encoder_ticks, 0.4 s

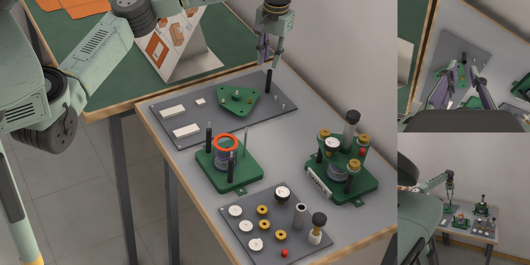R joints -35 103 80 65 -99 -105 -55, 840 18 120, -1 -1 -100, 39 -92 0, 26. Torso joints 591. Base. Camera 64 -927 1005, 37 62 -69, 86 -50 1
1644,3221,2953,2790,925,852,1423,26,591,0,0,2048

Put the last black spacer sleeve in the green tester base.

1650,3214,2959,2779,940,863,1450,26,591,0,0,2048
